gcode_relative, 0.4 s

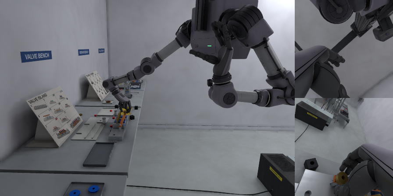R 395 -498 87, 0 0 -100, -80 60 0, 34, tips 15 22 124, 23 71 125, 5 71 125, -11 40 66, -27 38 59. L 244 277 573, 76 -17 62, 61 -13 -78, 96, tips 15 12 123, 26 -105 124, 5 -106 125, -16 -106 122, -40 -102 103. Base. Camera 635 948 545, -26 -93 -24, -96 27 1

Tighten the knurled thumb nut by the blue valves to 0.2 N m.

T1 G91 G1 X0.0 Y0.0 Z0.0 A-0.3 B0.3 C-0.5 S21.9
T1 M100 (thumb) 0.5 7.1 0.0
T1 M100 (index) -0.1 -7.3 0.0
T1 M100 (middle) 0.0 -7.3 0.1
